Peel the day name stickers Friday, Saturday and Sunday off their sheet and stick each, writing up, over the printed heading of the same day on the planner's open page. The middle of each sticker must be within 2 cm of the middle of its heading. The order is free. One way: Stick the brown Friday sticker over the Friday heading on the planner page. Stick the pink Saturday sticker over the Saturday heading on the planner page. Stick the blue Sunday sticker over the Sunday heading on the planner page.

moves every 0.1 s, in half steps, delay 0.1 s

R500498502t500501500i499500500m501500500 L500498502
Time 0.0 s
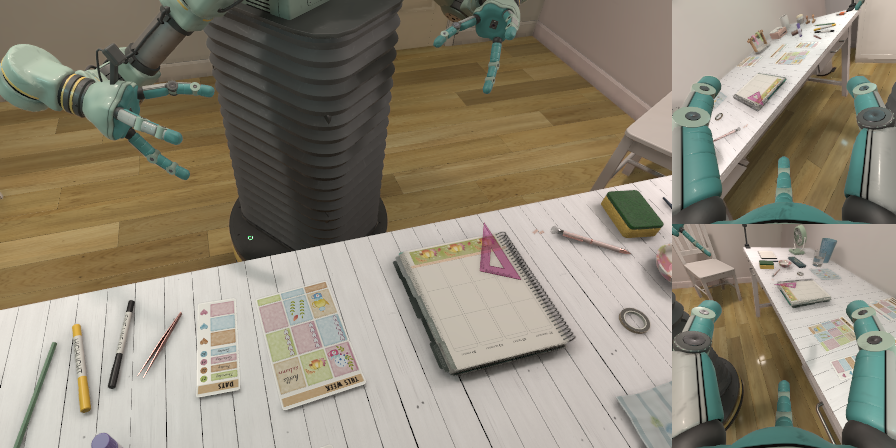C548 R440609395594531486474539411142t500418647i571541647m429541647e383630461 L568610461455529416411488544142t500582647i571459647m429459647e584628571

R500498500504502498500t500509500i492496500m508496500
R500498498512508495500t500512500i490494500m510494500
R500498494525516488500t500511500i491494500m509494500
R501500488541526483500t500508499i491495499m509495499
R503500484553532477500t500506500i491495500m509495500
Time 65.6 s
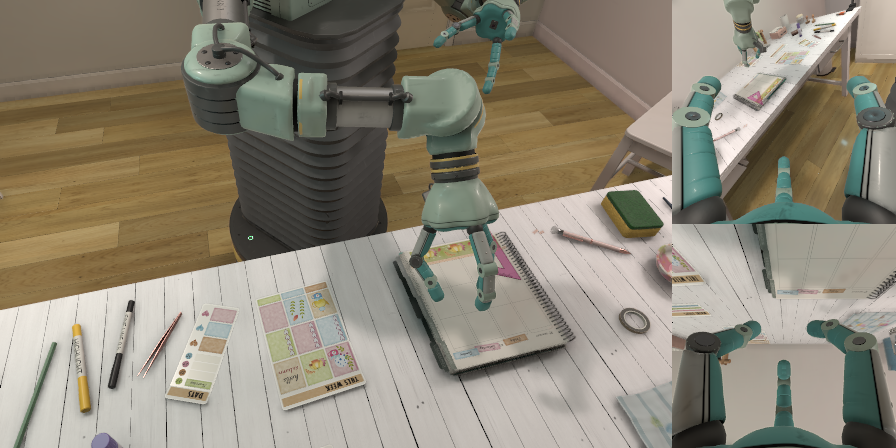C548 R542625335516577438593468485059t500462647i533519647m468519647e462578378 L568610461454529416411488544142t500582647i571459647m429459647e584628571

R498494502
hold
hold
hold
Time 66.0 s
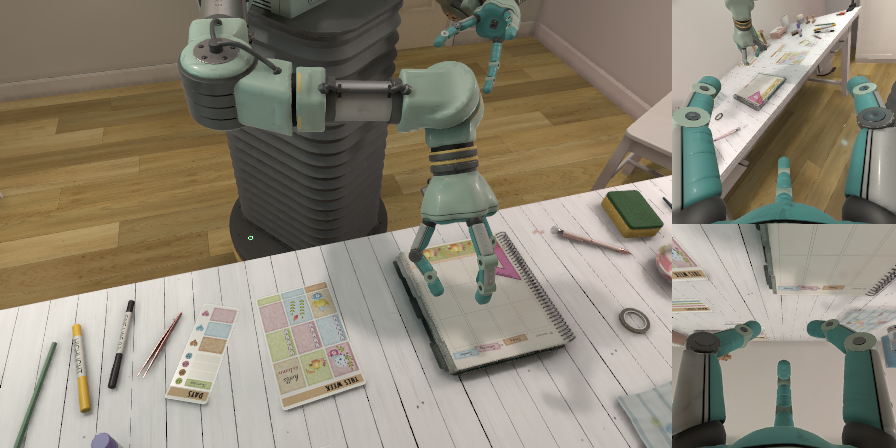C548 R542624336516576437594468485060t500462647i533519647m468519647e462576378 L568610461455529416411488544142t500582647i571459647m429459647e584627571

hold
hold
hold
R500496500
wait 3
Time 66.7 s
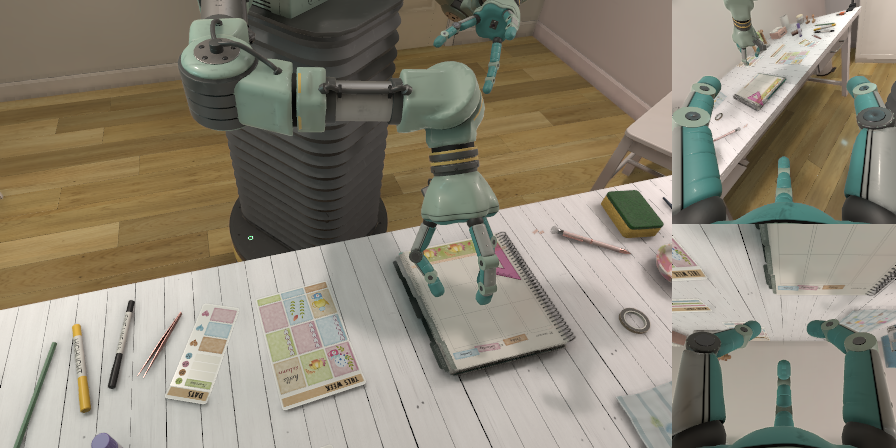C548 R542624335516576437594468485060t500462647i533519647m468519647e462576378 L568610461455529416411488544142t500582647i571459647m429459647e584627571

hold
R498496502
hold
hold
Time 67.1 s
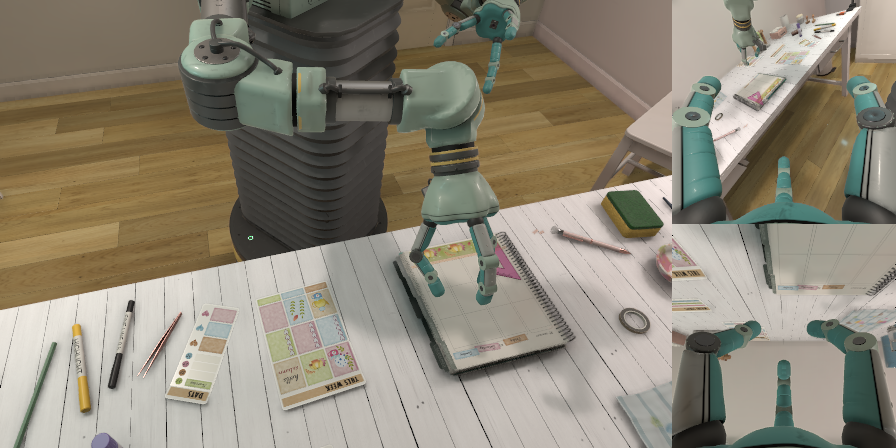C548 R542624335516576437594468485060t500462647i533519647m468519647e462576378 L568610461455529416411488544142t500582647i571459647m429459647e584627571

hold
hold
hold
hold
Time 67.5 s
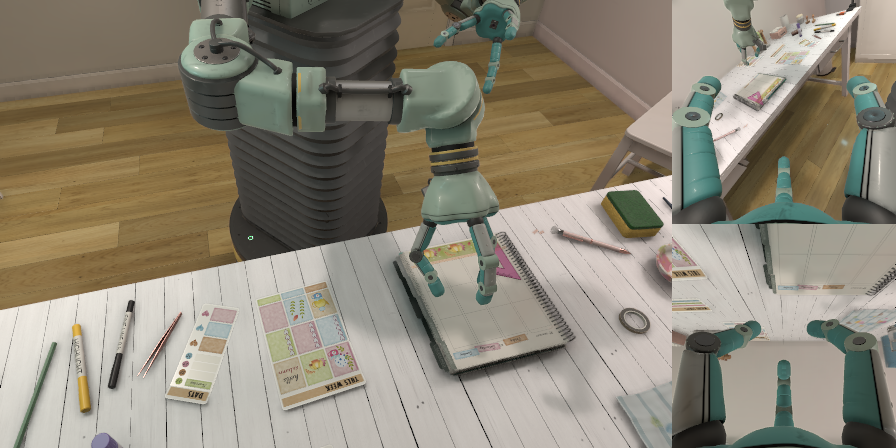C548 R542624335516576437594468485060t500462647i533519647m468519647e462576378 L568610461455529416411488544142t500582647i571459647m429459647e584627571

done
